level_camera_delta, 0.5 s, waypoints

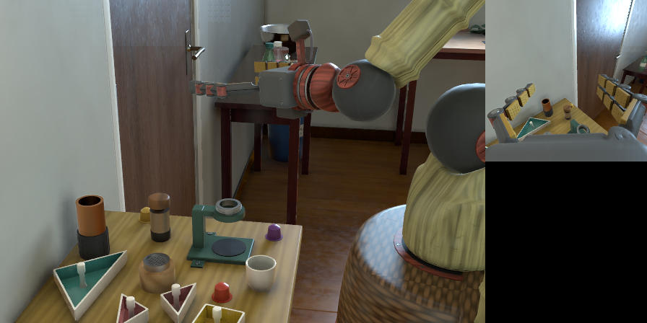R -27 278 1009, -68 15 72, 73 4 68, 130. Camera 646, 0 39 92, 100 0 0

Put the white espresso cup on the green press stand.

R520540500418524510441
